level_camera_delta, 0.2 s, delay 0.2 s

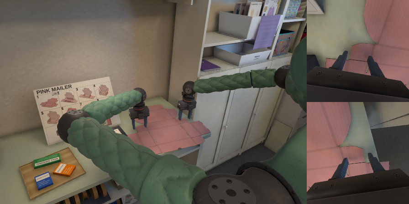R 233 756 1168, -4 100 -2, 91 5 41, 60. L -51 755 1056, 4 100 2, 95 -5 32, 60. Base. Camera 782, 2 49 87, 100 -4 0

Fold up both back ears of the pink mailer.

R494511497 L504512502500500500500 B500500500
